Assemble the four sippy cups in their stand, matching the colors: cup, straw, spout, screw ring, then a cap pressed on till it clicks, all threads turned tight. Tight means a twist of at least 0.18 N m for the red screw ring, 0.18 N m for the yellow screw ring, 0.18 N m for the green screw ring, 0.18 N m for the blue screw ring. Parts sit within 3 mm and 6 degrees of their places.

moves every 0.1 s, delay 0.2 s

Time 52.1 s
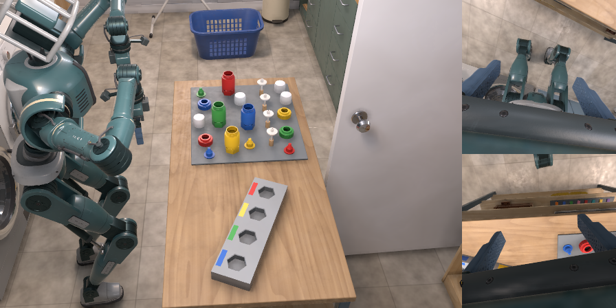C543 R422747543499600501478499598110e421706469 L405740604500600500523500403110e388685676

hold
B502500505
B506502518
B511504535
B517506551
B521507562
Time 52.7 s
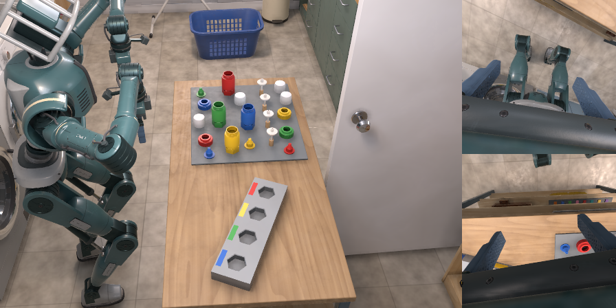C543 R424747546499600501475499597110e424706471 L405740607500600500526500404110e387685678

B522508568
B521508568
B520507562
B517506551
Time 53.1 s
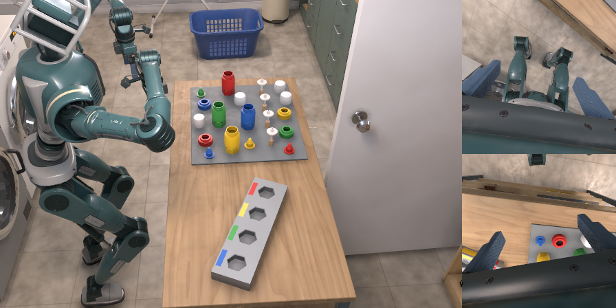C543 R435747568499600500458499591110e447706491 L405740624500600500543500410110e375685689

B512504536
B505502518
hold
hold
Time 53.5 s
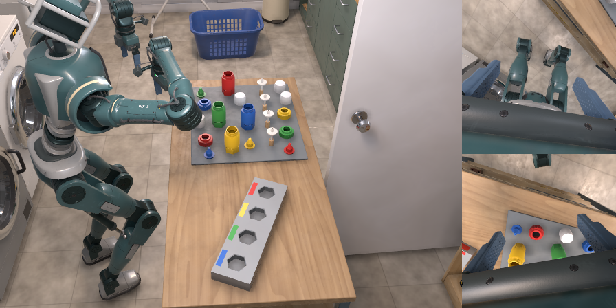C543 R441747585499600500446500584110e464706513 L403740636500600500555500417110e363685698

hold
hold
hold
hold
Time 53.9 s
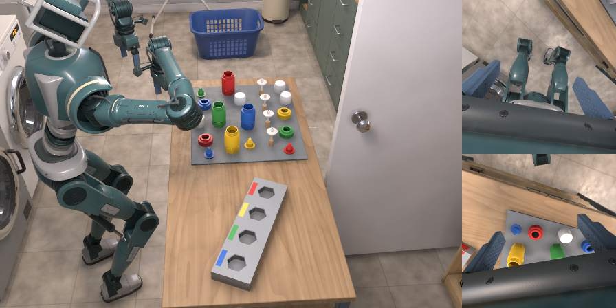C543 R440747584499600500446499584110e465706514 L403740636500600500555500417110e362685698

R508503503500504500472 L495500508
R518506508500508500500 L489500518
R529510513500509500500 L481500529
R537514517500509500500 L476500537
R544516519500510499500 L472500544e447519522
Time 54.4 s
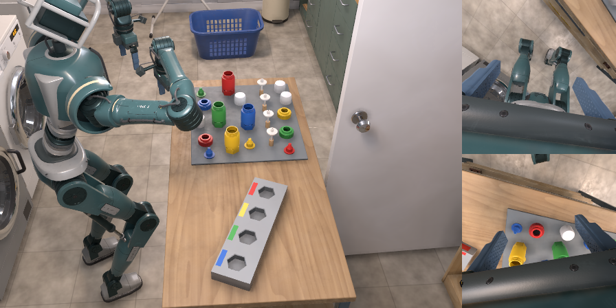C543 R444748586499600500451499587099e465707515 L401740639500600500555500417110e359686700

R547517521500510499500 L470500548e441521518
R549518522500509499500 L469499548
R550518522500509499500e506505520 L469499549
R550518522500509499500e506505523 L469500549
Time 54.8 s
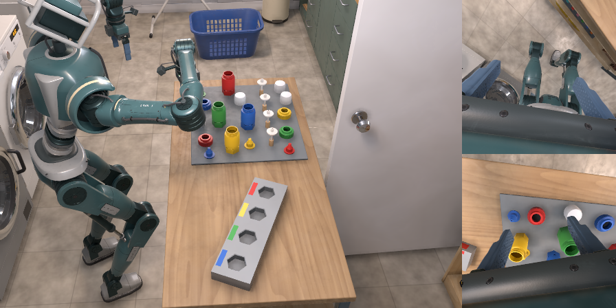C543 R461754594499600500463499593082e468710519 L389740657500600499555499417110e338694709

R549517522500510499500e506506527 L468500549501500500500
R549518522500510500500e505506528 L469499549
R550518522500509499500 L470499548
R550518521500509499500 L473499543
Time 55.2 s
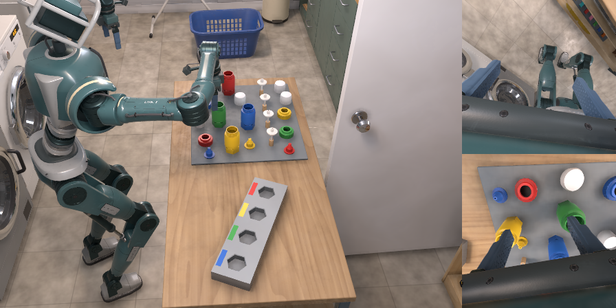C543 R482762603499600500476500597082e470713529 L376740677500600499555499417110e314707711

R548517521500509499500 L477499536
R542515519500509499500 L484499526
R535513516500510499500 L490499517
R525510512500510499500 L496500508
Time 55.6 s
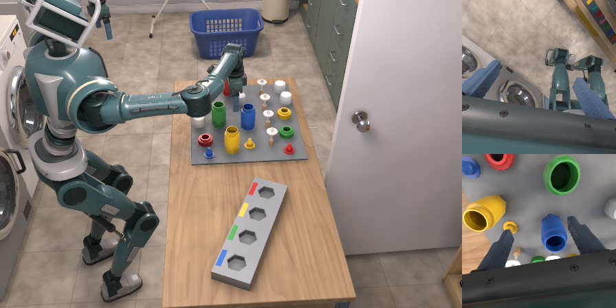C543 R503769612499600500490500599082e472716544 L364740695500600499555499417110e298717707

R516506508500509499500
R507503504 L500500500
hold
hold
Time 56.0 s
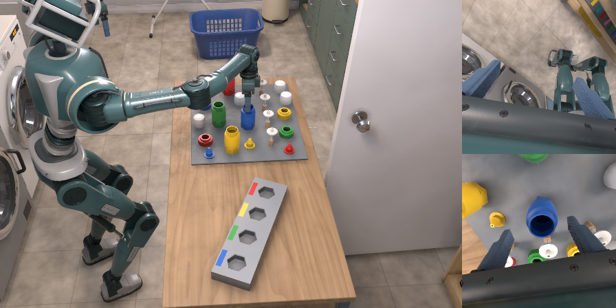C543 R514774617500600499504501600082e471719556 L362740699500600500555500417110e296719706

hold
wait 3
L501500499
hold
L500500500
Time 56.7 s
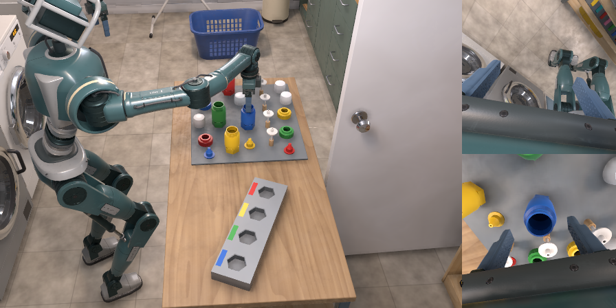C543 R515774617500600500505500600082e471719556 L362740699500600500555500417110e296719706

hold
hold
R501509501
R501519501
R500527502
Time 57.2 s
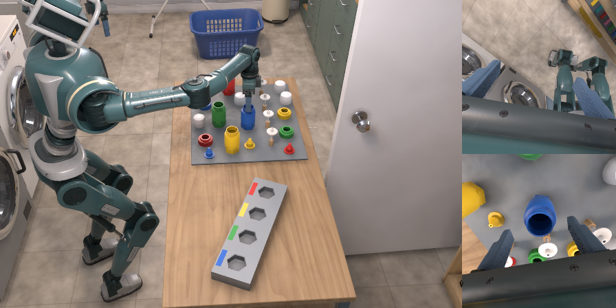C543 R515774617500600500505500600082e471719556 L362740699500600500555500417110e296719706

R500529502501500500482
R500525501
R500517499500500500475
R500507500
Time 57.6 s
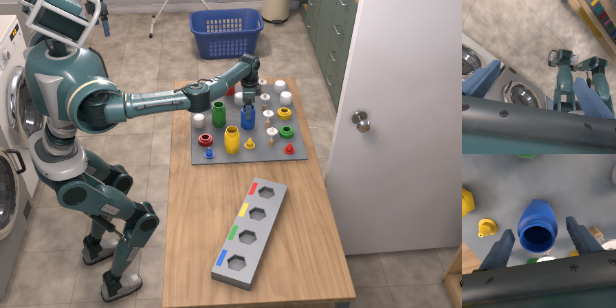C543 R515785618500600500505500600074e470724558 L362740699500600500555500417110e296719706

hold
R500500501500500500494
hold
hold
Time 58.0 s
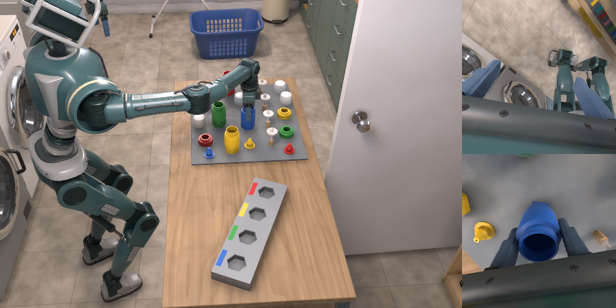C543 R515788618500600500505500600057e470726558 L362740699500600500555500417110e296719706

hold
R500491500501505500500
R500480500501509500500
R500467499500511500500
R500459500500511500500
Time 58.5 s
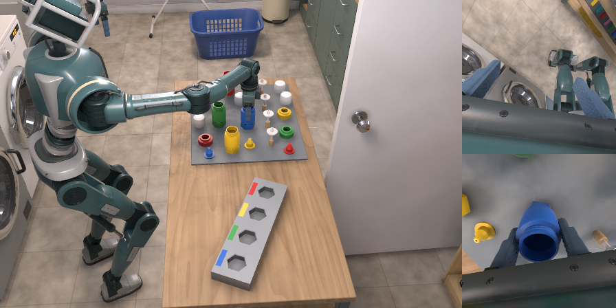C543 R515787618500600500508500600057e470726558 L362740699500600500555500417110e296719706

R500453498500511500500
R500453494500511500500
R499462482500511500500
R498473469500511500500
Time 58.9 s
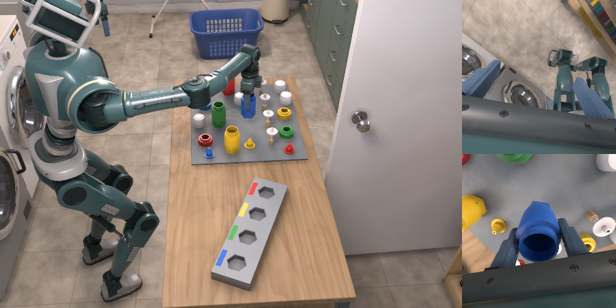C543 R515771618500600501523499597057e470718557 L362740699500600500555500417110e296719706

R497483456500511500500
R496490449500510500500
R496496445500510500500
R496498445500511501500
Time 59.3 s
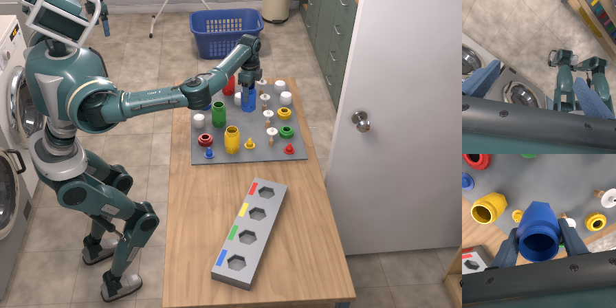C543 R514758606500600501539499592057e471712544 L362740699500600500555500417110e296719706

R496500445500511501500
R495500445499511500500
R495500445499511500500e485501456
R496500446500510500500
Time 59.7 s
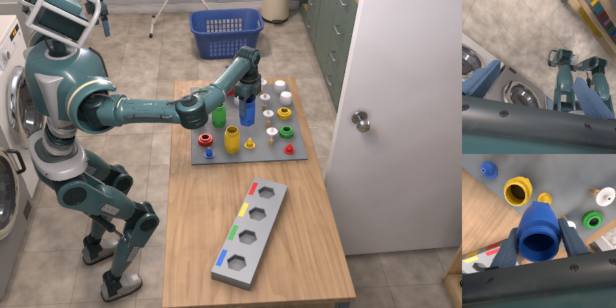C543 R512757582500600501553499585057e469713521 L362740699500600500555500417110e296719706

R496503446500510500500
R496506445500511500500
R495507445499511501500
R495508446499511501500
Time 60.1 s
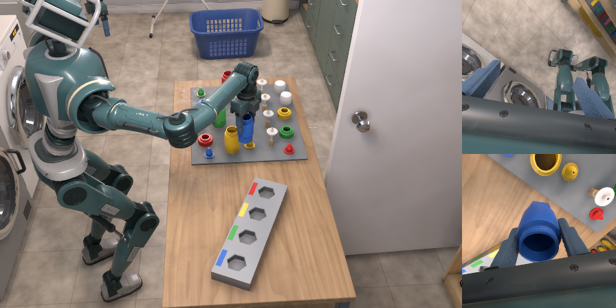C543 R510758559500600501565499576057e461715503 L362740699500600500555500417110e296719706

R495509447500510500500
R496509446500510500500
R496508446500511500500
R496508446499511500500
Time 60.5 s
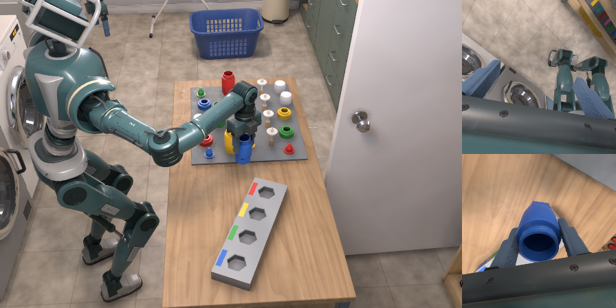C543 R508761536500600501576500565057e451719489 L362740699500600500555500417110e296719706

R495509446499511500500
R495509446500511500500
R495508445500511500500
R496508446499510500500
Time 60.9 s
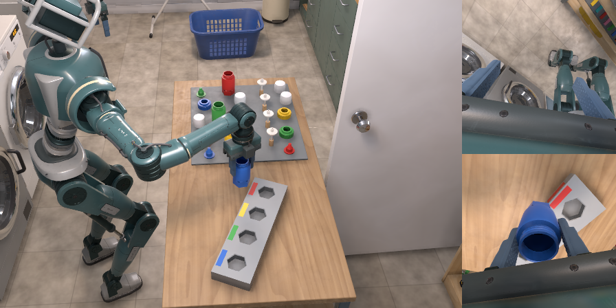C543 R506765513500600501586500552057e440723479 L362740699500600500555500417110e296719706

R495509446499510500500
R495509446499511500500e485506493
R495508446500511500500e488506494
R496508447500510500500e492504496
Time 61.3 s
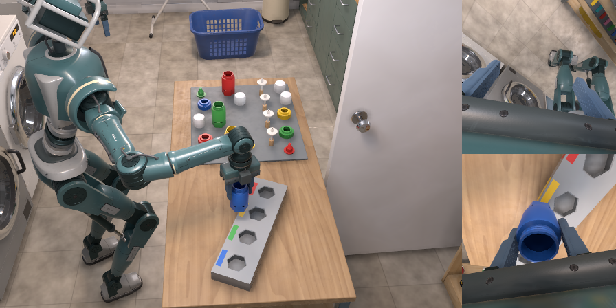C543 R505769490500600500593500538057e432724473 L362740699500600500555500417110e296719706

R495509446500510500500e495501497
R496509448499511500500e499501500
R496509454499511500500
R497509464499511500500
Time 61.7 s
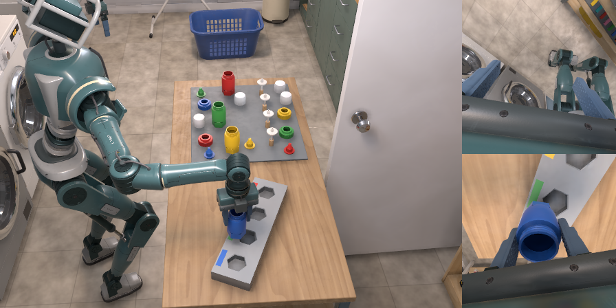C543 R503773467500600501597500523057e428726472 L362740699500600500555500417110e296719706

R498509475499510500500
R499507485499510500500
R500503493
R500500498500502500500
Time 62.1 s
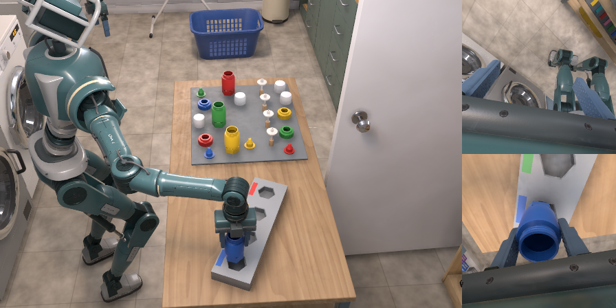C543 R501777451500600501600500507057e429726472 L362740699500600500555500417110e296718706

hold
hold
R504503501501500499500
R507507502502501499500
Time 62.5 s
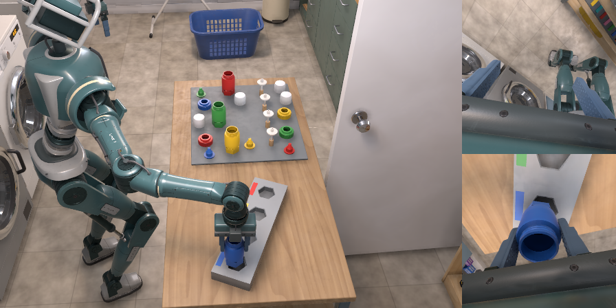C543 R501778449500600500600500501057e430726472 L362740699500600500555500417110e296718706

R505510501
R502512500
R500514500500500499500
R500515500
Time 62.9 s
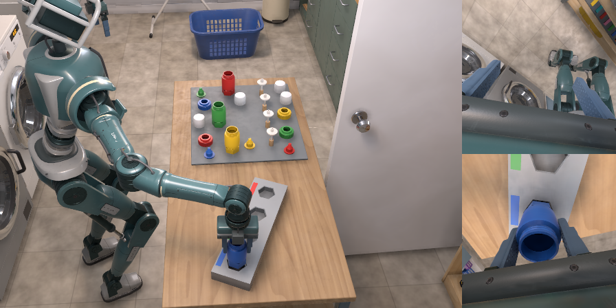C543 R503781450501600502600499500057e431725473 L362740699500600500555500417110e296718706

R500512500
R500507500
R500503501
hold
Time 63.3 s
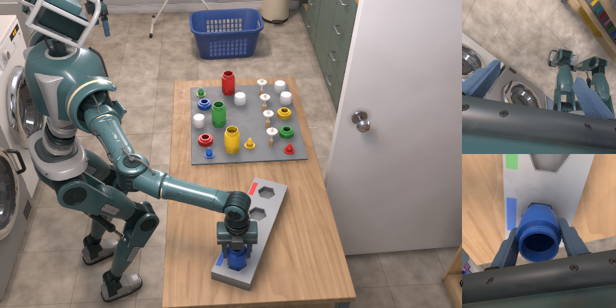C543 R503786450501600502600499500057e431726473 L362740699500600500555500417110e296718706

hold
R500501500500500500513
hold
hold
hold
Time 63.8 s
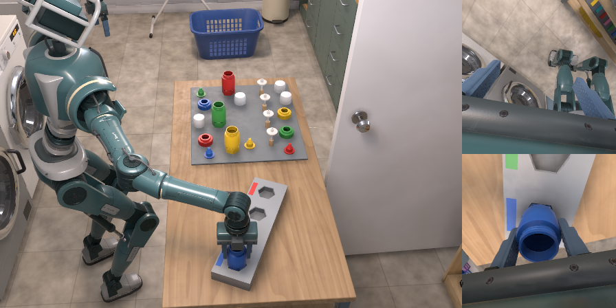C543 R503787450501600502600499500059e431726473 L362740699500600500555500417110e296718706

R500495500
R500486500
R500475501500500500512
R500466503
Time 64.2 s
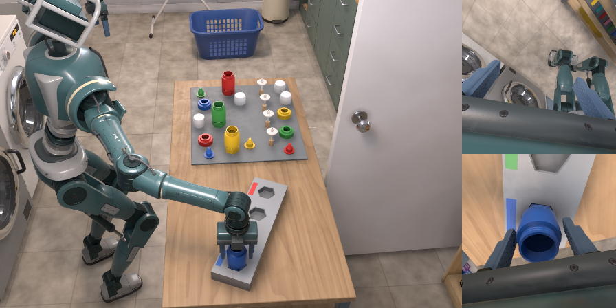C543 R503786450501600502600499500070e431726473 L362740699500600500555500417110e296718706

R499467511
R498476522
R497486535e490506496
R496494546
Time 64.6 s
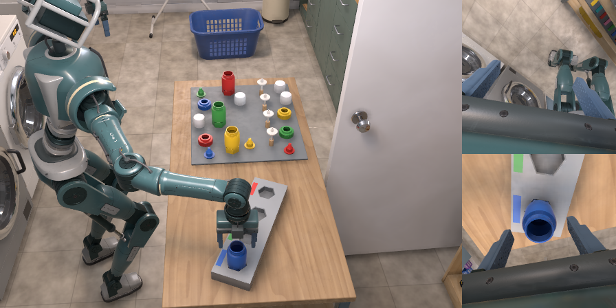C543 R503774452501600502600499501082e430725473 L362740699500600500555500417110e296718706

R495499553
R494501555
R495501557
R495502557500500500500
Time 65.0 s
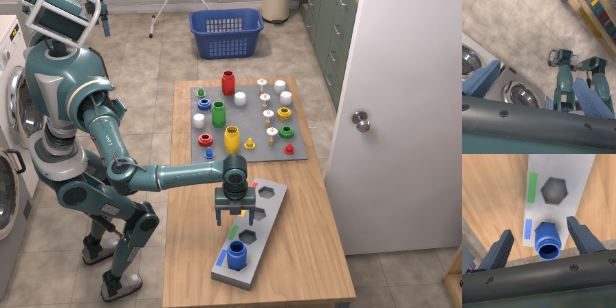C543 R501770470501600501600499501082e426727471 L362740699500600500555500417110e296719706

R495502557e505501503
R494502556e510501505
R495501556501500500500
R495501556
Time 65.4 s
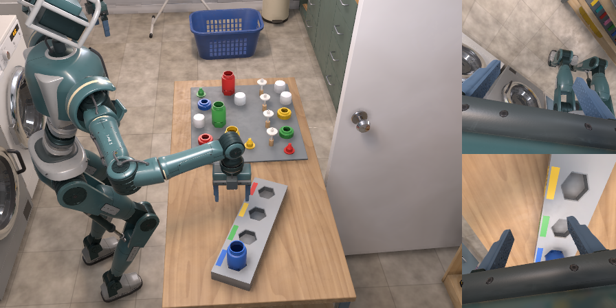C543 R499771493501600501600499501082e427727471 L362740699500600500555500417110e296719706

R495501556
R494501556
R494501556
R495501556
